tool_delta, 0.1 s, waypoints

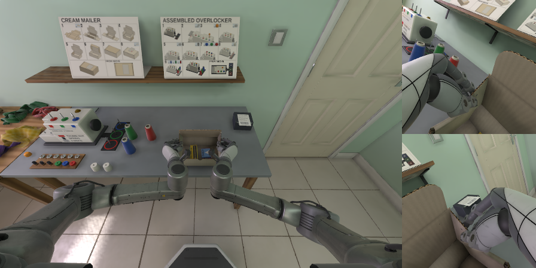R 101 553 477, -33 45 83, 89 -14 43, 0, tips 17 43 133, 25 61 136, 3 55 136, -12 47 129. L -110 554 475, 33 46 83, 89 13 -43, 0, tips 18 -44 133, 25 -62 137, 7 -58 135, -11 -49 129. Base. Head 0 46. Camera 1450, 0 72 70, 100 0 0

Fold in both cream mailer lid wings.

R476484505503503498500t505536479i495474488m503486492r500500500 L476515505497503503501t505463479i494530485m499511494r500502500 B500500500 E501500
